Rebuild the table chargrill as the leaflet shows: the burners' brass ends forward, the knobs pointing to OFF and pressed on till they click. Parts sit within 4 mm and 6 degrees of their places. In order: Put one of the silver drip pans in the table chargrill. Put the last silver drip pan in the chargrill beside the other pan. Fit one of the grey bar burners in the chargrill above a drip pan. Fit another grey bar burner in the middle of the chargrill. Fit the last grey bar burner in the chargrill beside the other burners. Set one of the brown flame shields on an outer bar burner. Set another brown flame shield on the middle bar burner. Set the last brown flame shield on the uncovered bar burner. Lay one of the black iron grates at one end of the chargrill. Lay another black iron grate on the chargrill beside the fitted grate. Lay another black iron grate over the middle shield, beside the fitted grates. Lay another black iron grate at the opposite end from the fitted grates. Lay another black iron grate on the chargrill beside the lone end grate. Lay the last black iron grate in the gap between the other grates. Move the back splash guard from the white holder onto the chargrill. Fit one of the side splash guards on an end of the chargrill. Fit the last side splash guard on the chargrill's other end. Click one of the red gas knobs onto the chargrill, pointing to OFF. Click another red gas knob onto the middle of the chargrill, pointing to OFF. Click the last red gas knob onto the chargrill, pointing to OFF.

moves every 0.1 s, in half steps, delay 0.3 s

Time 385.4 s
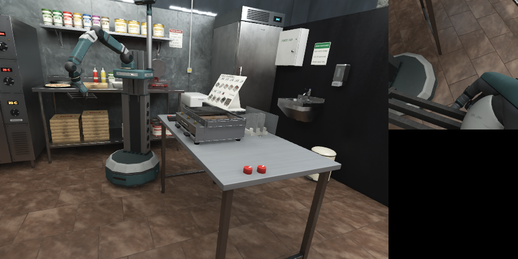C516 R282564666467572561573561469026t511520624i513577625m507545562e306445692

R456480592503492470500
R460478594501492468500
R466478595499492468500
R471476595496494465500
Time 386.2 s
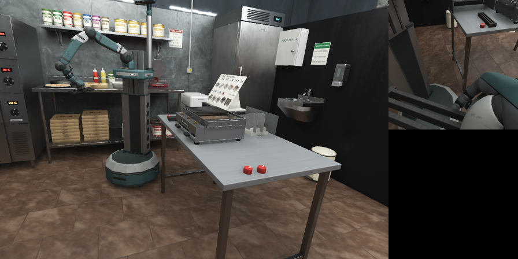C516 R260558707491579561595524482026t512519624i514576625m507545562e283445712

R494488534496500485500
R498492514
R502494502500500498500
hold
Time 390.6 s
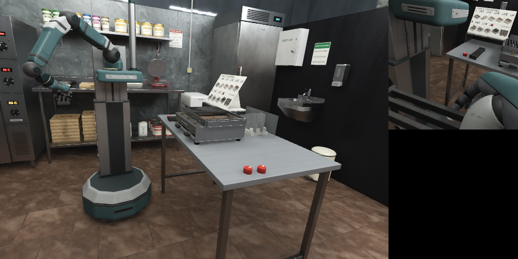C516 R312554556471583547585500552027t513518624i514576625m507545562e327445567

B556505583
B557505584
B557505585
B557505585
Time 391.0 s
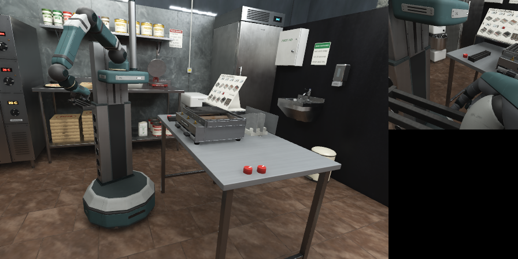C516 R351554531460583539569500572027t513518624i514576625m507545562e362445546

B557505585
B556505583
B555505582
B553505580
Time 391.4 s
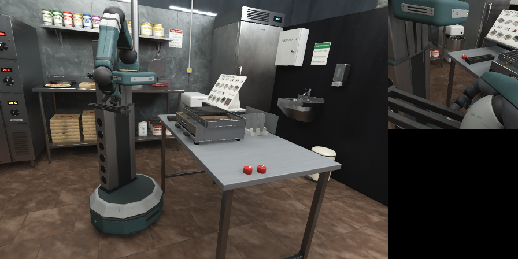C516 R397554516451583527548500588027t513518624i514576625m507545562e404445533

B552505579
B551505575
B550504572
B548504568
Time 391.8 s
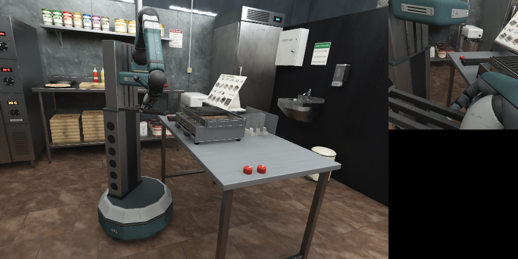C516 R444554513446583514525500597027t513518624i514576625m507545562e446445532

B545504564
R498494502 B542503560
B539503555
B537503553
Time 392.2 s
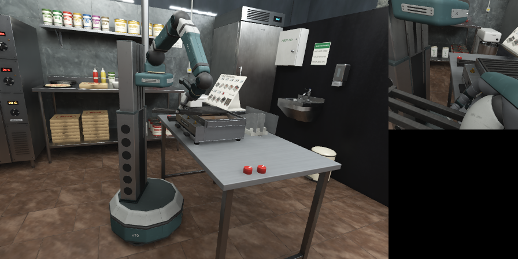C516 R485554521444583501502500600027t513518624i514576625m507545562e483445540

B535502548
B531502541
B528502537
B524501531
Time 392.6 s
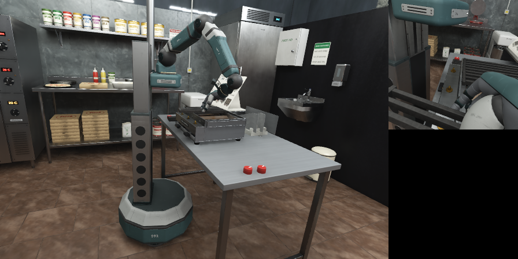C516 R517554535445583490482500598027t513518624i514576625m507545562e511445553

R498496498 B521501525
B518501522
B515501518
R498494500 B511501513
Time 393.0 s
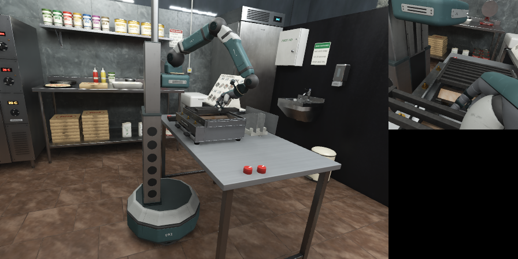C516 R538554548447583483470500595027t513518624i514576625m507545562e530445565

B506501509
B503500505
hold
hold
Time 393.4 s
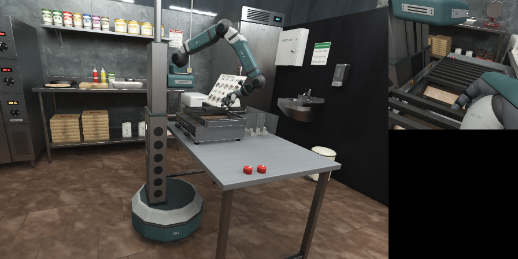C516 R548554555448583480464500593027t513518624i514576625m507545562e538445571

R492506495500502500500 B500500500
R483516490500504498500
R487522493500504498500
R496520498500502500500
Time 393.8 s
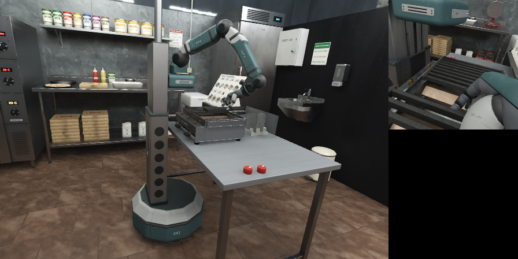C516 R548554556448583480464500593027t513518624i514576625m507545562e539445572

R500510500
R500502500
R500496500
hold
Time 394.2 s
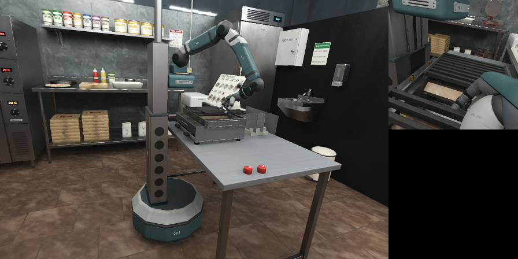C516 R546559554448583481466500594027t513518624i514576625m507545562e539448569

hold
hold
R498508502502498498500
R498520504
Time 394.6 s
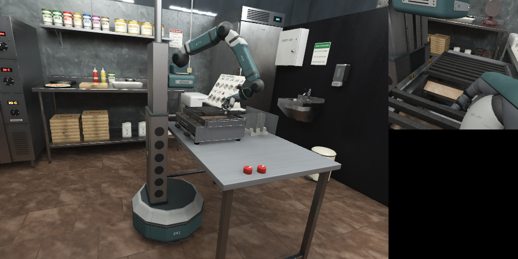C516 R546560554448583481466500594027t513518624i514576625m507545562e540449569

R500524502502498500500
R500520502
R500518500t505530492
R500514500
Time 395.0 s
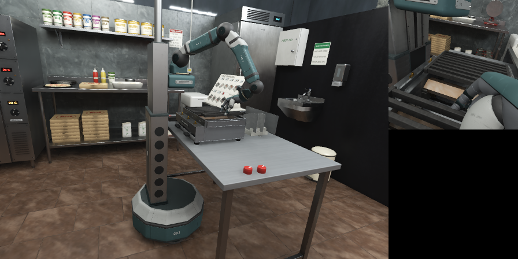C516 R546562555449584482465499594027t513518624i514576625m507545562e540450569

R500506500
hold
hold
R498500500t502516497i502484497
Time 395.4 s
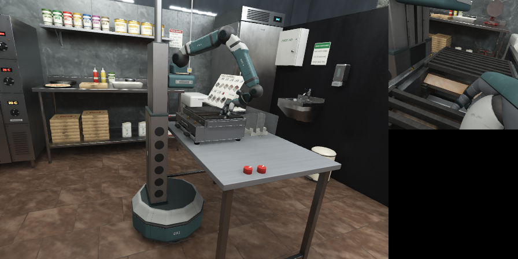C516 R546567555448584482465498594027t513518624i514576625m507545562e542454568

Rt499500500i500500501
Rt500498500i500502500
hold
hold
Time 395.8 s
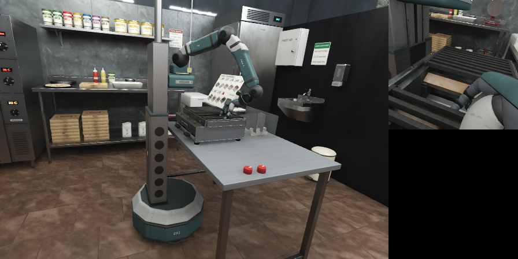C516 R546568555449584482465499593027t514518624i514576625m507545562e542454568

hold
Rt502502500i502498500m500499511
Rt502506500i502493500
Rt502511499i502489499m500499506
Rt501513498i501487498m500500497
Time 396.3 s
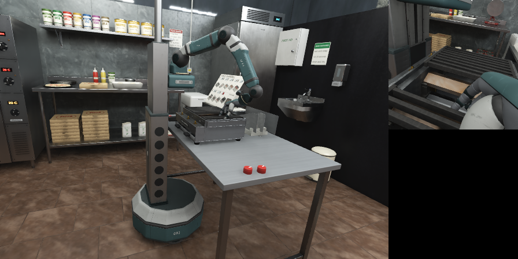C516 R546568555449584482465499594031t514516624i514578625m507545563e542454568

Rt501510498i501490498m500500497
R498498500496502498500t501506499i501494499m500500497
R498496502490504495500t501504500i501496500m500500497
R496492502485508490500
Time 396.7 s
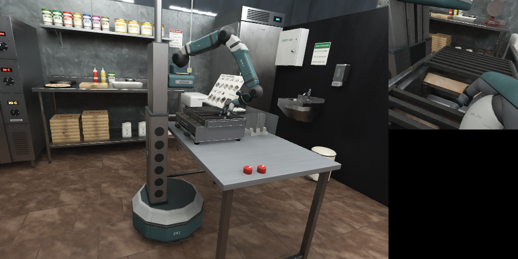C516 R546568555449584482465499594027t514517624i515576625m507543569e542454568

R496490502479510488500t501506500i500495500
R494492501479512486500i500495499m500501500
R496494504481510488500t501504499i500496499
R498496500487508491500t501502499m500500502
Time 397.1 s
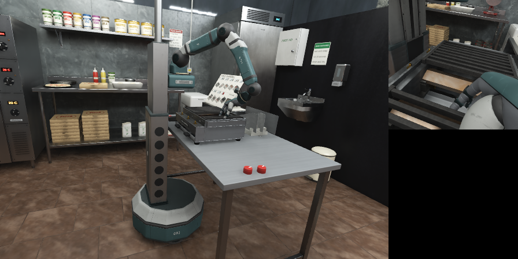C516 R545567555452585477469508595029t514517624i515577626m507544566e540450569

R501498494491506493500i501498500
R503498488t500497500i501500500m499499508
R506500485498504500500t500498501i500499500m499500506
R508500483500504500500m500500505
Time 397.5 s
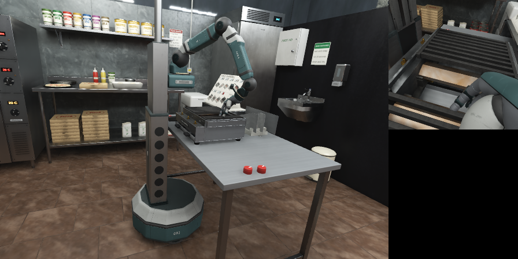C516 R545566555457585469476522595025t515520624i515577625m507544567e537443571

R508500483i500496500
R507502489i500495500m500500501
Ri500495500
R502500498i500494500
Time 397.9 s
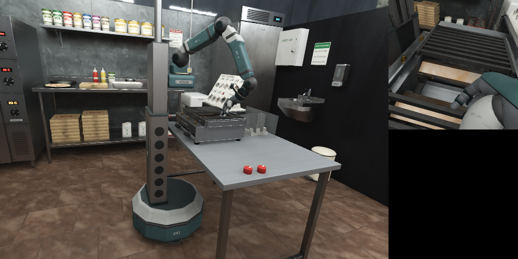C516 R546566552457585469479524595028t515518624i515579625m506543574e536443570

R502500498i500494500
hold
Ri500494499
R502490500
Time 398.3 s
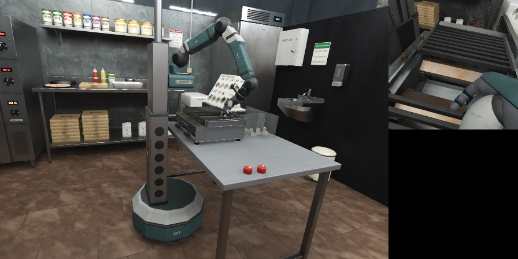C516 R546566551457585470479523595028t515518625i515578626m506543574e536443569

R500472504i500494499
R507454511496500500500t500499500i500495499
R522442519492500499500i500498500
R547450531486502498500t500496500i500506501
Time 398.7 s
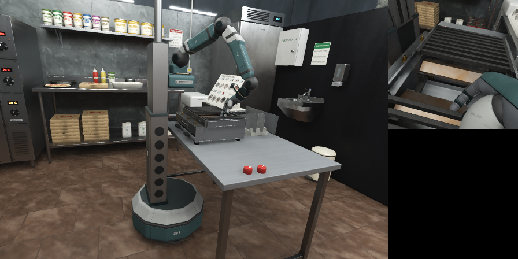C516 R546564551457585470479523595027t515518625i515577625m506543574e536443569

R571472546478504496500i500507501
R589490554475506493500t501495500i500508500
R592494556475510491500
R588494558477512489500t500496500i500504500
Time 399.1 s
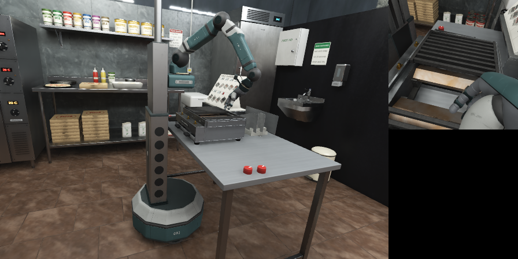C516 R553554556458583463481532593029t515516625i515576626m506543574e534435576

R582494561479512488500i500502500
R577494569481510486500
R570492576484510484500
R566492580486510484500
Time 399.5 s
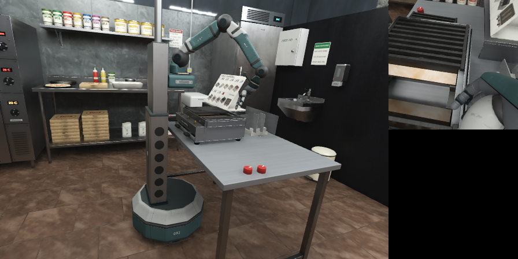C516 R573552569460577451490549586037t515511625i515583626m506543574e540435588

R564490581488512485500
R560492577490512485500
R555492568492510485500
R544494555495510487500
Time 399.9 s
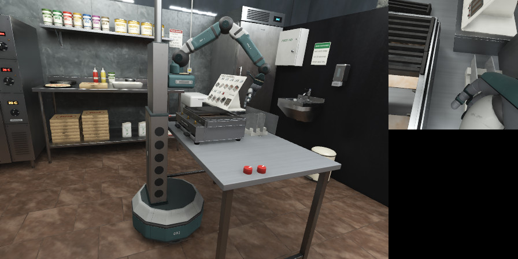C516 R588550587464575445502560580038t515510625i515583626m506543574e544436600

R532496540497508490500
R519498524499504494500
R509498509
hold
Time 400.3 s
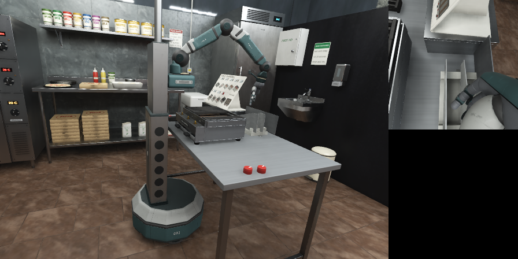C516 R599548601467575443514563576038t515510625i515583626m506543574e546437609

hold
hold
hold
B499500499
B497500495
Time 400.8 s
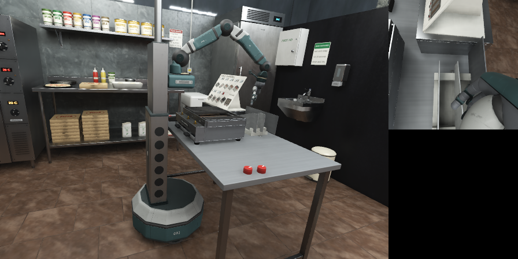C516 R601548603468576443516563576038t515510625i515583626m506543574e546437611

B493500489
B488500483
B484500478
R498498498 B481500472
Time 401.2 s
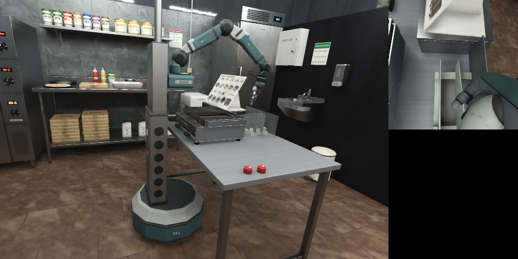C516 R600548602467576444517564575038t515510625i515583626m506543574e545437610

B478501467
R500500498 B474501461
B470501457
B467501453
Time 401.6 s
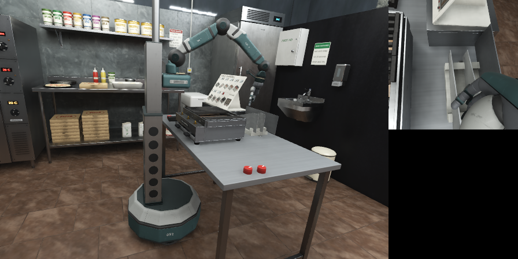C516 R592548589463576446523563574038t515510625i515583626m506543574e539437603

B463502447
R498500500500502500500 B460502442
R498500498 B458502438
B455503434
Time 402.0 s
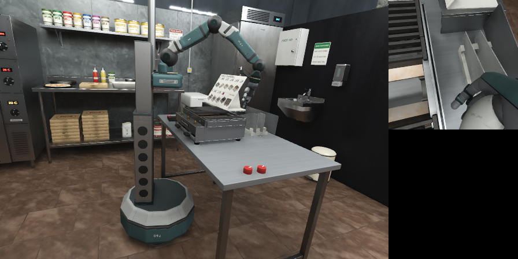C516 R576548568456576452532563570038t515510625i515583626m506543574e526437589

B453503430
B451503428
R498498500 B449504425
B446504421
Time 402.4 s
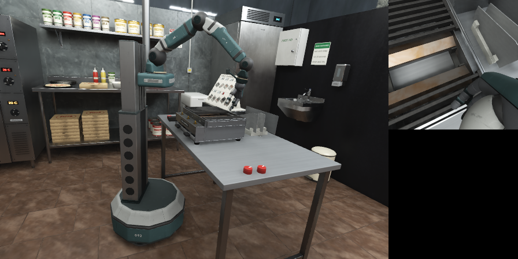C516 R548548542447576462546564562038t515510625i515583626m506543574e504437573

B445504420
B444505418
B443505416
B442505417
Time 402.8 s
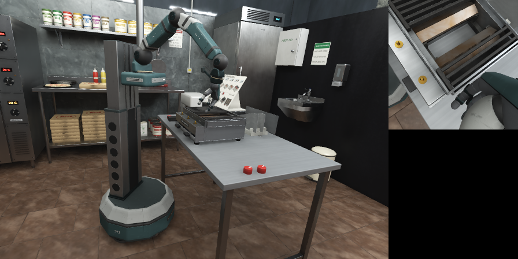C516 R509548519440576475559563550038t515510625i515583626m506543574e474437559

B442505417
B442505415
B442505415
B442505416
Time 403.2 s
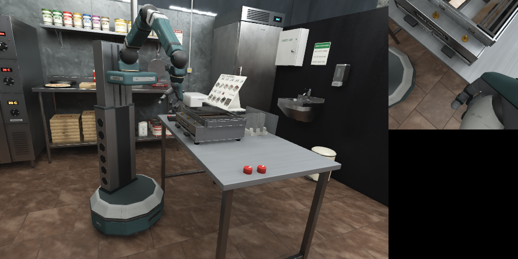C516 R460548505435576491570563533038t515510625i515583626m506543574e437437553

B443505417
B444505418
B445505420
B446505423
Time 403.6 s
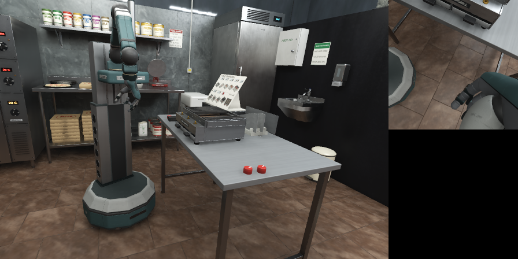C516 R409548503435576508576563514038t515510625i515583626m506543574e399437556

B448505425
B450504428
R502500500 B452504433
B454504435
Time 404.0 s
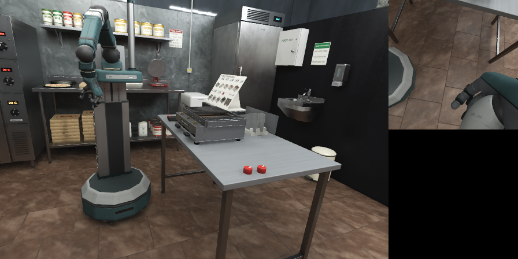C516 R362548514439576524577563495038t515510625i515583626m506543574e365437568

B457504439
B460503445
B463503451
R504500498 B466502455
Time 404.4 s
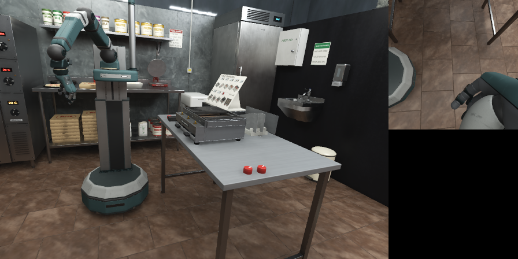C516 R324548533446576536574563478038t515510625i515583626m506543574e338437585

B469502460
B473502465
B476501470
R502500500 B480501477
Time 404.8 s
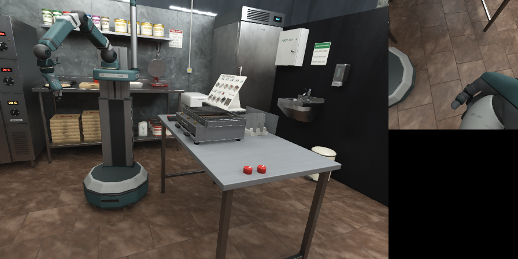C516 R298548553452576545570563467038t515510625i515583626m506543574e320437602

B484501481
R502500498 B488501485
R502500496500498500500 B491501490
B495501493
